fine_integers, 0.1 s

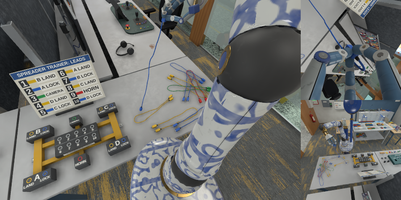R 503 -45 1366, 44 58 -68, 63 34 70, 5, tips 0 -5 144, 11 5 146, -12 4 146. Base. Camera 11 134 1583, 56 -13 -81, -23 -97 0
50333,-4454,136550,12631,24576,11784,454,0,-548,14428,1134,469,14629,-1227,447,14644,0,0,0

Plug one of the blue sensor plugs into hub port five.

50766,-5063,140259,10762,24387,11564,0,0,180,14052,-434,-254,13745,560,-166,13646,0,0,0
